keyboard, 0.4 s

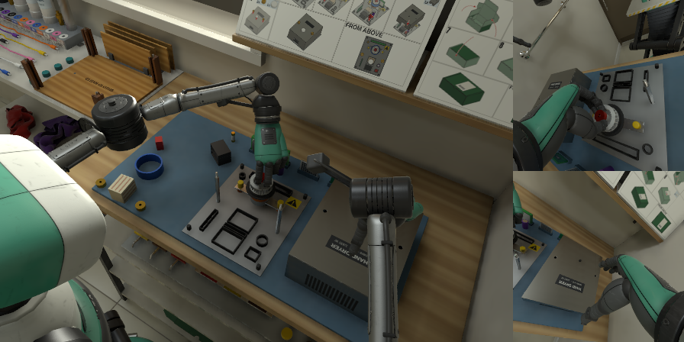R 221 552 368, 1 100 -1, 65 0 76, 96, tips 15 -12 123, 21 106 124, 4 106 125, -13 107 122, -28 104 102. L 38 705 611, -1 100 -1, -12 1 99, 16, tips 15 -30 124, 24 -61 126, 6 -63 125, -10 -43 56, -22 -42 51. Base. Camera 811, 3 75 66, 100 -4 0

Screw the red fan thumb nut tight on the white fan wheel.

L> d1 e5 x15
